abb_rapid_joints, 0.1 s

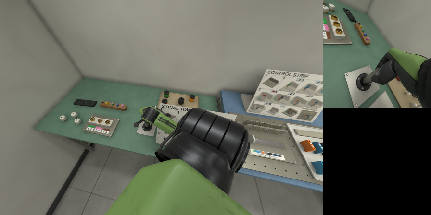R joints -12 22 127 -83 37, 403 -274 122, 0 0 -100, 90 -44 0, 9, tips 16 30 125, 16 64 125, 7 45 70, -10 42 62. Torso joints 767. Base. Head -52 54. Camera 95 -58 753, 36 -46 -81, -79 -61 0
MoveAbsJ [-11.7,21.6,126.7,-83.0,36.8], vmax, fine, tool0;
g_MoveTo 9.2;
Set_thumb [16.2,30.0,125.1];
Set_index [15.9,63.8,125.1];
Set_middle [6.7,44.6,69.6];
Set_ring [-10.0,42.0,61.7];
Set_torso [767.1];
Set_base [0.0,0.0,0.0];
Set_head [-52.1,54.0];

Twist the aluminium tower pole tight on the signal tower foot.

MoveAbsJ [-11.7,21.6,126.7,-83.0,36.9], vmax, fine, tool0;
g_MoveTo 14.6;
Set_thumb [15.2,26.0,124.1];
Set_index [14.9,68.8,125.1];
Set_middle [6.7,44.6,68.9];
Set_ring [-10.0,42.0,61.8];
Set_head [-51.9,54.0];
